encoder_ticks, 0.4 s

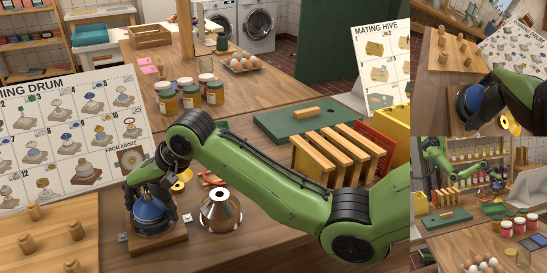R joints 33 0 87 -83 -1, 644 -150 919, 0 0 -100, 100 2 0, 90, tips 15 -4 125, 21 101 126, 4 100 125, -12 97 122. Torso joints 725. Base. Camera 333 196 1362, 38 -76 -52, -91 -41 -7
2423,2043,3036,1106,2039,90,15,-4,125,21,101,126,4,100,125,-12,97,122,725,0,0,2048

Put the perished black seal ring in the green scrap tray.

2439,2043,3056,1071,2039,75,15,0,125,21,98,127,4,98,125,-12,97,122,725,0,0,2048
